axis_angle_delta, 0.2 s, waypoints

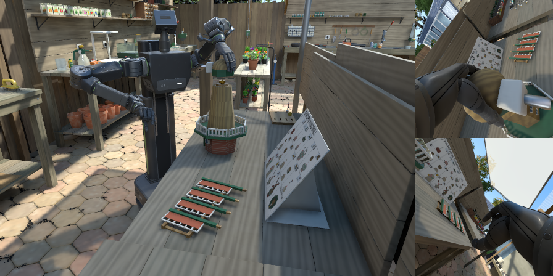R 538 -324 170, 72 -22 -66, 70 22 68, 28, tips 12 11 104, 13 68 105, 5 36 62, -8 34 55, -18 33 50. L 607 19 398, 1 0 -100, -100 4 -1, 81, tips 14 17 101, 19 -94 101, 4 -91 105, -10 -90 102, -23 -85 87. Base. Camera 1639 -751 582, -77 51 -38, 55 83 0

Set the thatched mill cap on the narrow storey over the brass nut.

right position: -0.1 0.0 0.0; gripper: 2.8; thumb: -0.1 0.0 0.0; index: 0.0 0.1 0.0; middle: 0.0 0.0 0.0; ring: 0.0 0.0 0.0; little: 0.0 0.0 0.0
left position: -0.1 0.0 -3.1; rotation: -0.55 0.81 -0.21 0.1; thumb: -0.6 -2.1 0.4; index: -0.2 2.9 0.5; middle: 0.2 2.0 0.1; ring: 0.1 0.8 0.2; little: 0.0 -0.1 0.0
base: 0.0 0.0 0.0
